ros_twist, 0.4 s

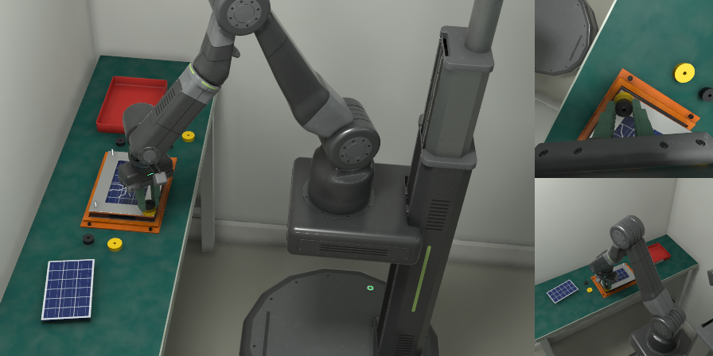R 488 81 58, 0 0 -100, 79 61 0, 23. Base. Camera 167 1401 1376, 3 -74 -68, -100 -8 4

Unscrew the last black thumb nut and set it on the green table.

twist: {linear: {x: 0.001, y: 0.000, z: 0.000}, angular: {x: -0.01, y: 0.01, z: 1.82}}
gripper: {position: 0.034}
cmd_vel: {linear: {x: 0.000, y: 0.000}, angular: {z: 0.000}}
